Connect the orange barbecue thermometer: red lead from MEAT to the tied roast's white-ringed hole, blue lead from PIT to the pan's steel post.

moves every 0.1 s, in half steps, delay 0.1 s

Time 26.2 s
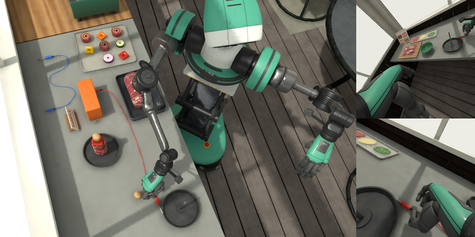C565 R509847315517595475416500445012t517528607i518566607m506543574r490540566l478539560e493777419 L645770336500600500546500589096t515512623i521394624m504394625r487393622l472396602e692780407

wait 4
R499498503
hold
hold
hold
R502506495
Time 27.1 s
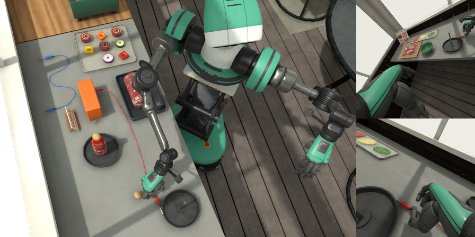C565 R509847316517595475416500445012t517528607i518566607m506543574r490540566l478539560e493777419 L645770336500600500546500589096t515512623i521394624m504394625r487393622l472396602e692780407

R505514488498498501500
R509526483
R510534481
R507536484
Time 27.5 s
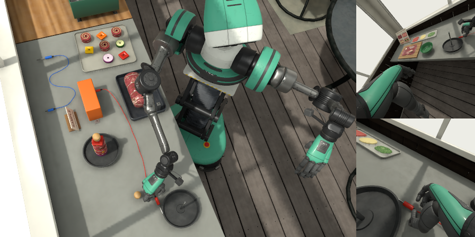C565 R510851313517595474417500444012t517528607i518566607m506543574r490540566l478539560e496779418 L645770336500600500546500589096t515512623i521394624m504394625r487393622l472396602e692780407

R503532489
R502522495
R500514500e505518502
R500506500
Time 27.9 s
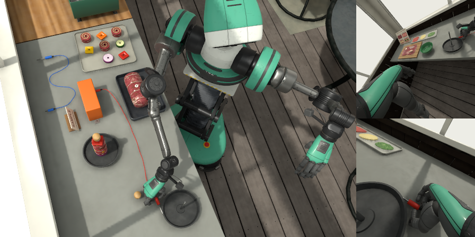C565 R511857311517595474417500444012t517528606i518566607m506543574r490540566l478539560e502784416 L645770336500600500546500589096t515512623i521394624m504394625r487393622l472396602e692780407

Rt500499500
R500506500
hold
Rt500502501i500498501
Rt500504501i500496501
hold
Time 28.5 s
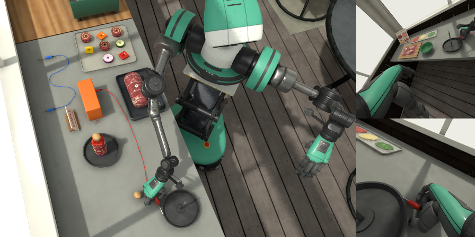C565 R511857311517595474417500444012t518528606i518566607m506543574r490540566l478539560e502786416 L645770336500600500546500589096t515512623i521394624m504394625r487393622l472396602e692780407

Ri500495500
Rt499503500i500495500
hold
Ri500495500
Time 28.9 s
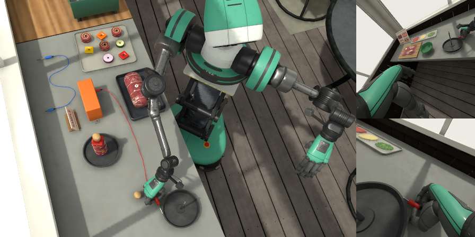C565 R511857311517595474417499444006t518532606i518561608m506543574r490540566l478539560e502786416 L645770336500600500546500589096t515512623i521394624m504394625r487393622l472396602e692780407

Rt500499500i500500501
Rt500506497i501493496m500500498r500500499l501500499
Rt501515492i503486491m500500497r500500497l501500497
R501504502t502521488i504481487m500500497
